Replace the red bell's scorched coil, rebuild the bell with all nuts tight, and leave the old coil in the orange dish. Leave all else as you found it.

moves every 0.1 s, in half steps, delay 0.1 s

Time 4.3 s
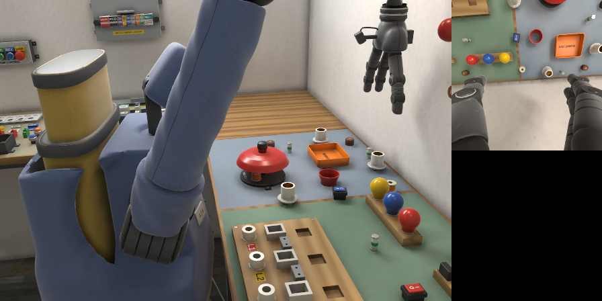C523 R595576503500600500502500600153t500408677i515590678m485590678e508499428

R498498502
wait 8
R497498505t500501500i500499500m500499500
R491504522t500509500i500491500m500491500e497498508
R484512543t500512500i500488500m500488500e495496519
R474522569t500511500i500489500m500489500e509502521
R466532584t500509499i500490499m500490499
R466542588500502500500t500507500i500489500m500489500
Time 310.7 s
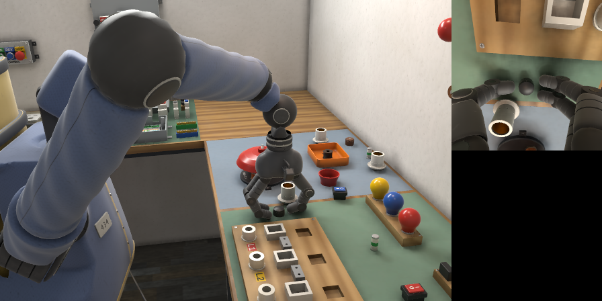C523 R526640474500600499401500488040t500468659i515530660m485531660e469524383

Rt500507500i500495500m500495500
hold
Ri500495500m500495500
Rt500503500i500495500m500495500
Ri500495500m500495500
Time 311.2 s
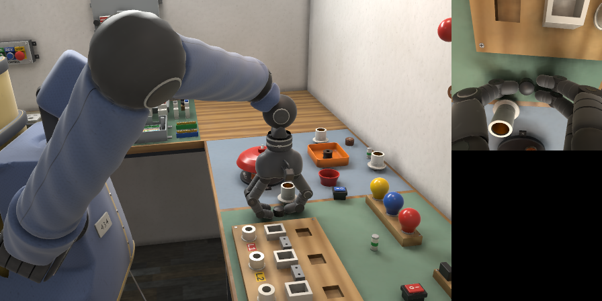C523 R526640475500600499401500488029t500474659i515525660m485526660e469524383

Rt500502500i500495500m500495500
Rt500503500i500495500m500495500
Rt500503500i500495500m500495500
Rt500504500i500495500m500495500
Rt500499500i500500499m500495500
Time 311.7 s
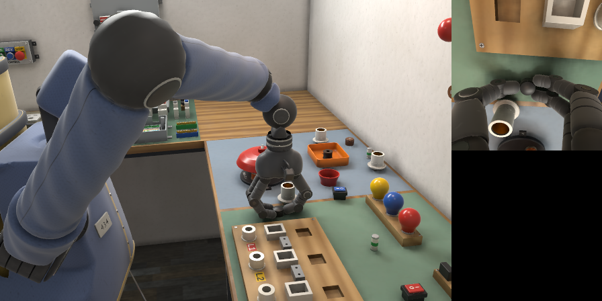C523 R526640475500600499401500488020t500477659i515519661m485519660e469524383

Rt500501499i500498499m500499499
Rt500503497i500496498m500498498
Rt500507496i500494497m500497497
Rt500505497i500496498m500497498
Rt500505498i500495498m500496499
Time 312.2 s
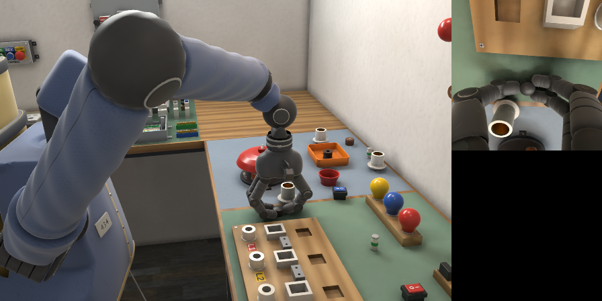C523 R526640475500600499401500488017t500478658i515518660m485517659e469524383

hold
hold
R498496502
R498490502
R498480502
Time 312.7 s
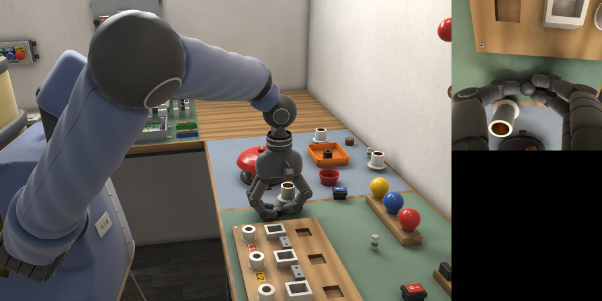C523 R526640475500600499401500488017t500478658i515518660m485517660e469524383

R498468500
R498450502
R499432504e469474507
R497412508e460464516
R496402517e459462524
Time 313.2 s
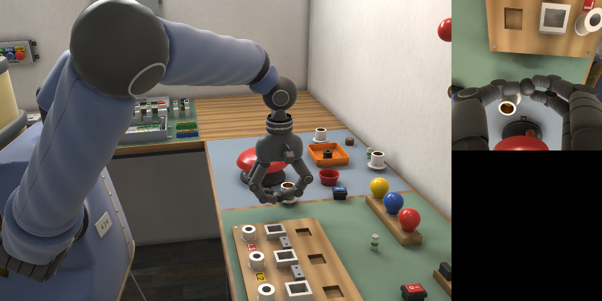C523 R526627475500600500401500488017t500478658i515518660m485517660e464520384

R496410541m500496498e474466542
R493430566t500506498i500494498e490472558
R491458588498500502500m500495498e512480569
R488480601501500504500i500494497m500495497e527490573
R489494605501500504500t500506498e533498572
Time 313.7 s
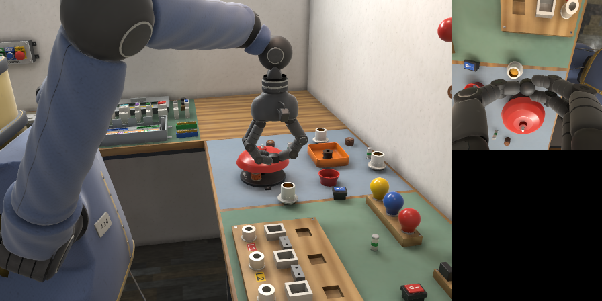C523 R524609490499600499401499488016t500478658i515518660m485517660e459511397

R489500605e535502572
R487500607502500502500e535504574
R487500603503500504500m500495498e533506572
R489502589i500494497
R492504572
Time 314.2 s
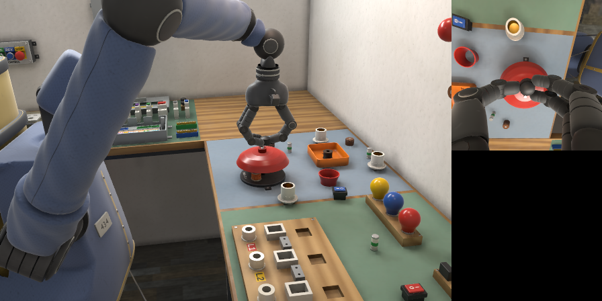C523 R522610517496600499401496488016t500478658i515517660m485516660e466510418

R494512545
R495518523
R497514507t500505498
R498506502
R498502502
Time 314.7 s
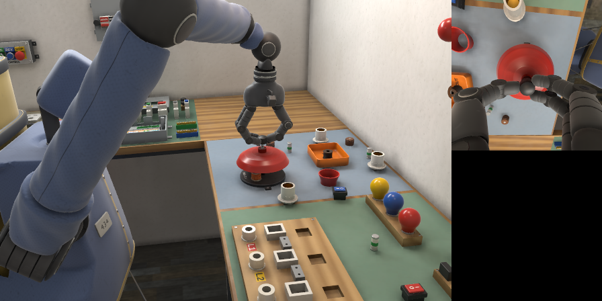C523 R521613525496600500401496488016t500478658i515517660m485516660e471513425

hold
Rt500504499i500495498m500496498
hold
hold
R498498500500500502500
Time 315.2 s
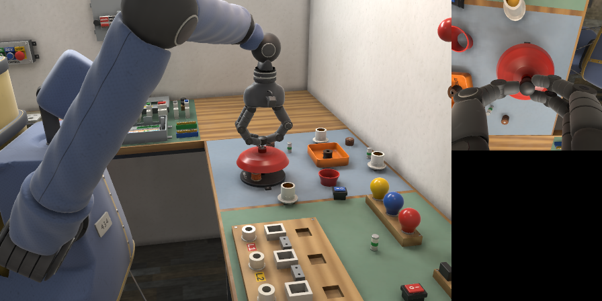C523 R521614526496600500401496488017t500478658i515517660m485516660e472513425

R498500498
R498500498500502502500
R498500500
R498502502
R498504502
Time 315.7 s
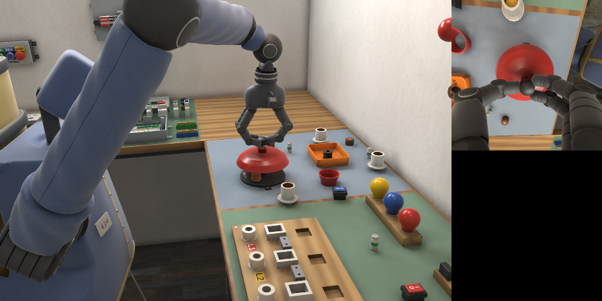C523 R521614525494600501401495489017t500478658i515517660m485516660e472513424

hold
R498502502
R498502502
R498502502
R498502500
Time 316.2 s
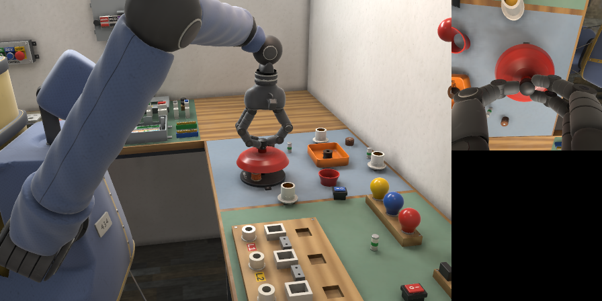C523 R521615525494600501401495489017t500478658i515517660m485516660e473514424

R498502500
R498502502
R498502502t500505498
R498502500i500496498
hold
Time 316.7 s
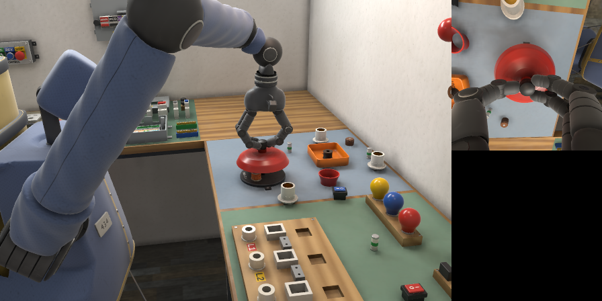C523 R521616525495600501401495489016t500478658i515517660m485517660e474514424

hold
R498498500500540500500t500506498i500495498m500495497
R498498500500582500500m500494497e531526477
R498500500500598500500
R498500500498598498500i500494497
R498500500498596498500e531528479
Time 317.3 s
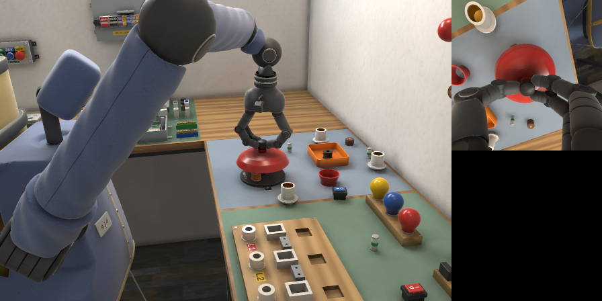C523 R521616525496600503410495543016t500478658i515517660m485517660e478519420

R496500501500596500500
R498500500500584500500
R498498500500548500500e511512494
hold
R496498501500502500500
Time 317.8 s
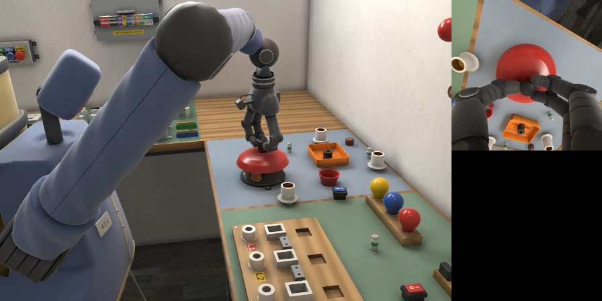C523 R521616525499600505455495589016t500479658i515517660m485517660e485524416

hold
hold
Rt500504499i500496499m500496498e494494503
R498496500t500501500i500499500m500499500e486488504
Rt500499500i500501500m500501500e482484505
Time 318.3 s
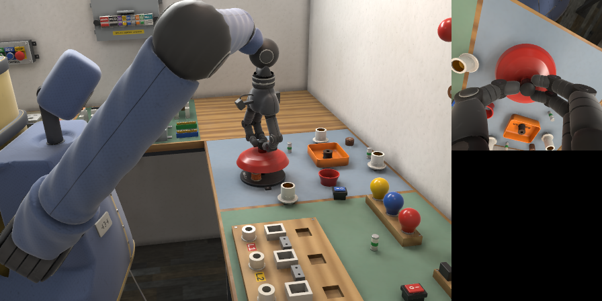C523 R521616525498600505456495590016t500479658i515517660m485517660e484524416

R496496503500492500500t500497500i500502500m500502500
R498496502500460500500t500496499i500503499m500504499e479482511
R498498502500424500500t500495500i500507499m500506499
R498498502500410498500t500487501i500515499m500515500
R498500502500414498500t500490501i500514500
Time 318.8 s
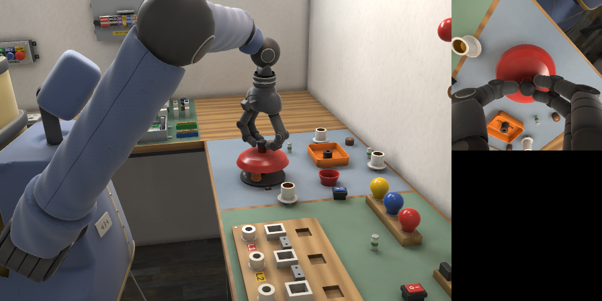C523 R521616525497600504426495567027t500473658i515522660m485522659e478519418

R500500502500414500500
R498500502500406500500i500503500m500503500
R498500502500400498500t500500499
R498500502500398498500
R498500502500398500500
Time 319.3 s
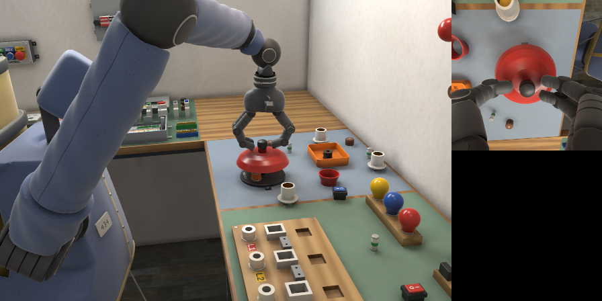C523 R521617525496600500401496488047t500465659i515534660m485534660e471513424

R498500502502398500500e461472526
R498500502502398498500
R498498500502398498500
R498500500502398500500
R498500502502398500500e460478520
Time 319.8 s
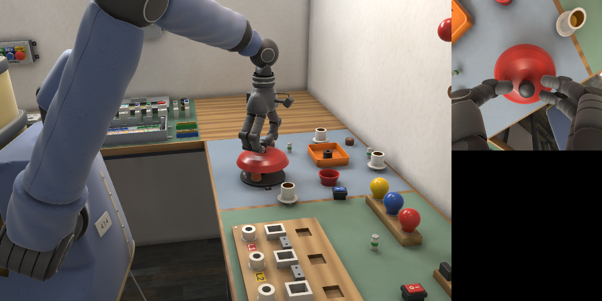C523 R521617525498600498452497412047t500465658i515534660m485534660e460505431

R498500502502398500500
R498498502502398500500
R498500500504398499500e462484518
R498502500504398501500
R498500500502398502500
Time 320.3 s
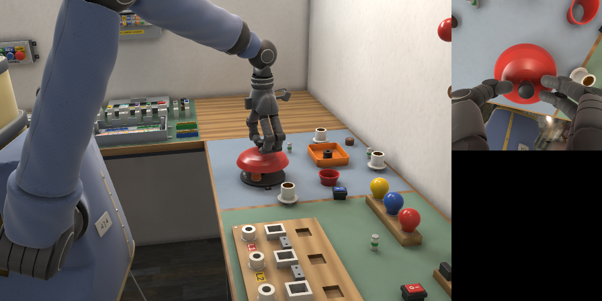C523 R521618525500600499543499410047t500465658i515534660m485534660e449500437

R498500502502398502500
R502498512502418500500
R512498527502456500500e515506518
R507498537e540516508
R489502538e542518498
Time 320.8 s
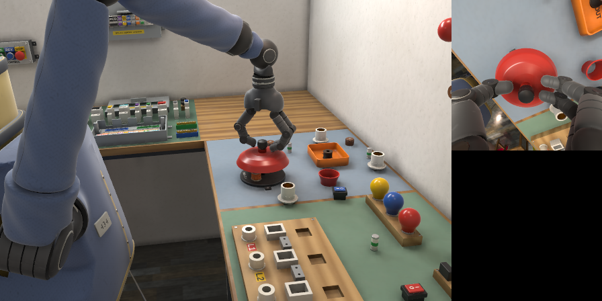C523 R522618528500600500590500456047t500465658i515534660m485534660e444498443

R468500515e532514473
R454496474e525510436
R459496441e527514409
R474498429e529518407
R494500434e519516435
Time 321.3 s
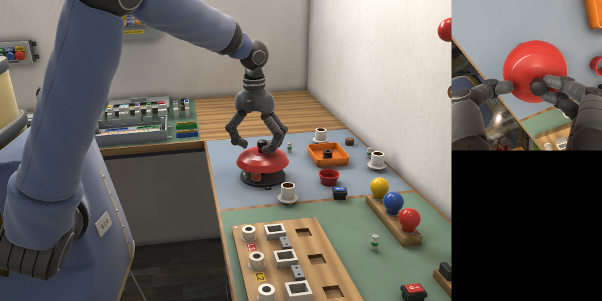C523 R515618524500600500590500456050t500465658i515539661m485535660e452501431

R520498455i500495499e510508472
R540498486i500499500
R552500521
R549500547
R538498567
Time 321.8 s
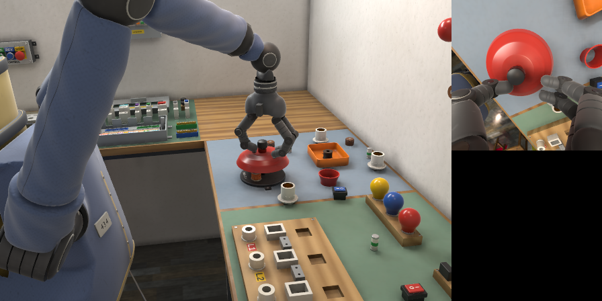C523 R523618519499600500590501456047t500464658i515533660m485534660e456504425

R523498575
R504500568t500508498
R476498544t500503500
R454494515t500501500
R445496484t500499500
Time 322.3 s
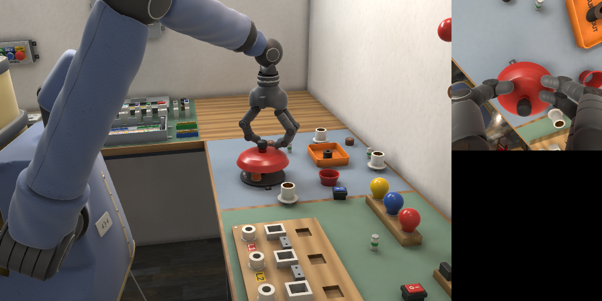C523 R524618534499600499590500456046t500466658i515533660m485534660e461505439

R445498455
R458498435
R474498429
R495498436
R520500457i500495499
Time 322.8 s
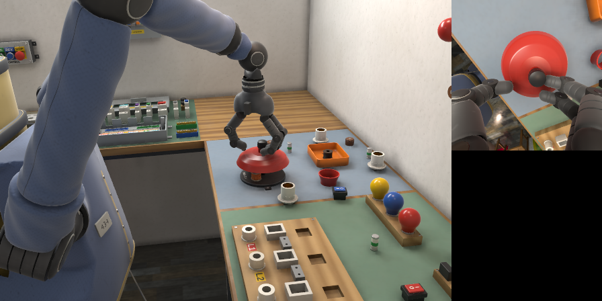C523 R514618520500600500590500456048t500465658i515536660m485534660e455503425

R542500486i500498500
R552500521
R549500547
R538498567i500501500
R523496573t500505499
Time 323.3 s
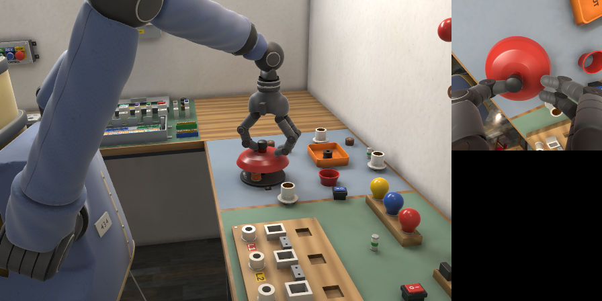C523 R525618522499600500590501456053t500458660i515533660m485534660e459505428

R502500566t500508499
R474498546
R454494517t500501500e488492498
R445496484e479490469
R447498453t500499500e480490442
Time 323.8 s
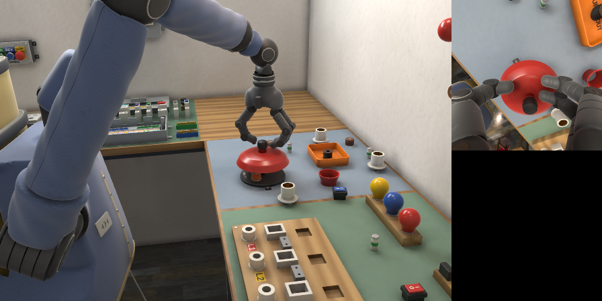C523 R521618533500600499590500456046t500466659i515534660m485534660e460505438

R458500435e482494432
R474498429m500494499e484496434
R495498436i500496499
R522498456i500495499m500499500
R543500488i500498500
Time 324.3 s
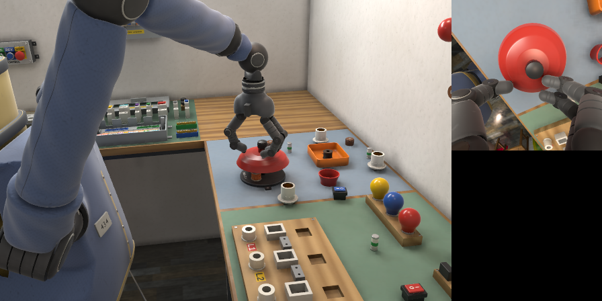C523 R515618517500600501590500456047t500465659i515535660m485533660e455503422

R552500521
R549500547
R538498567
R523496575
R502500568t500508498
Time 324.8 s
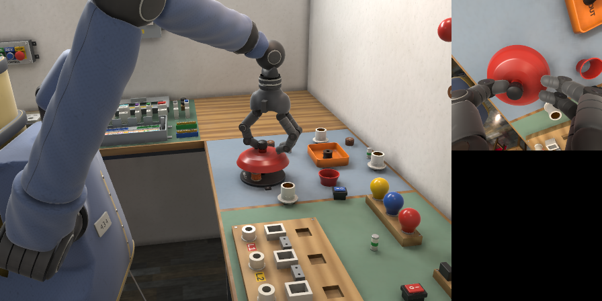C523 R527618526499600500590500456051t500460660i515533660m485533660e460505432

R485498549
R487496522t500501500
hold
R498498502
hold
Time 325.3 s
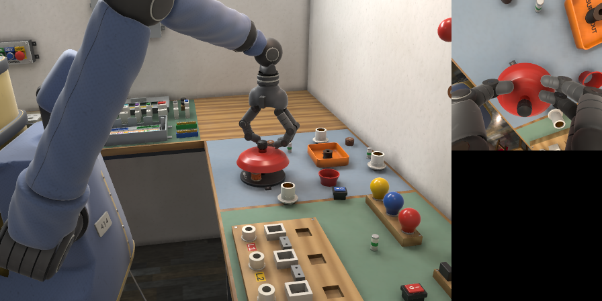C523 R526618534500600500590500456046t500465659i515533660m485533660e462506439

hold
R473498496
R452498487
R444496464
R453496442
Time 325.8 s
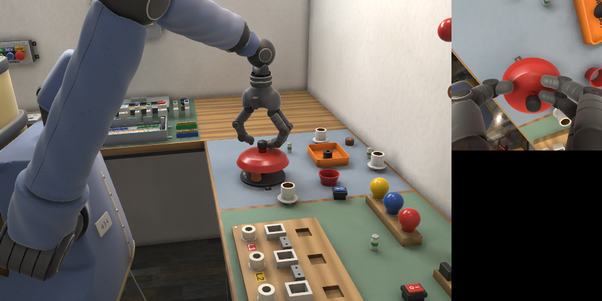C523 R519618532500600500590500456047t500465659i515533660m485536661e460505436

R468498430
R486498431
R511500448
R535500475i500498499e500500500
R550500509e513504534
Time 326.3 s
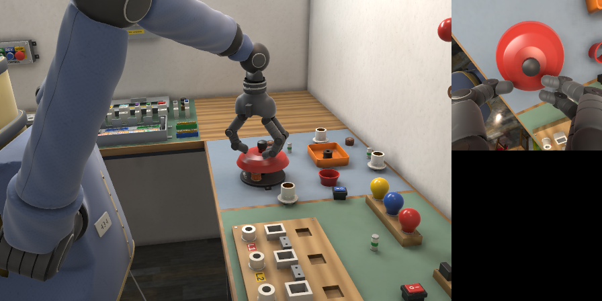C523 R517618516500600501590500456046t500465659i515534660m485534660e456504421

R552498537
R543500560
R529498573
R513500573t500508498
R486500557
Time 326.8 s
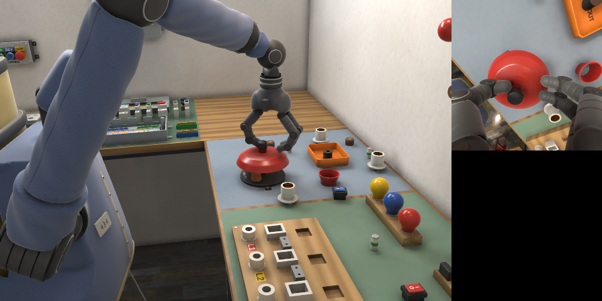C523 R527618529499600500590500456048t500463659i515533660m485534660e461506434

R460496528t500501499
R447494498
R446496465t500499500
R453498442
R466498430
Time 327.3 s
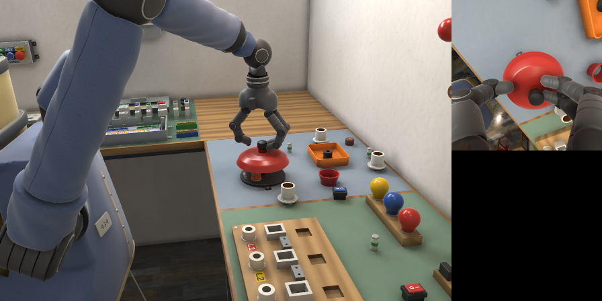C523 R517618529500600500590500456049t500465658i515533660m485539661e459505433

R486498431m500495498
R511498448m500499500
R534498473
R550500507
R552500537
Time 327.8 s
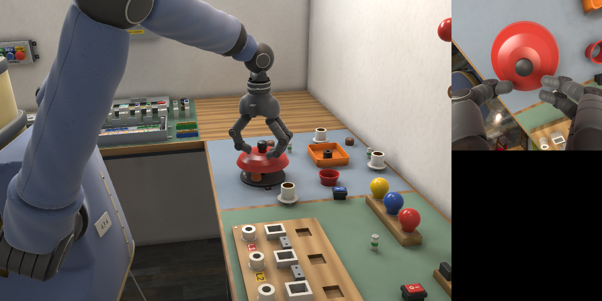C523 R519618516500600501590501456047t500465659i515534660m485534660e456504421

R543500562
R529498573
R512500571t500508498
R486500557
R460496528t500502500
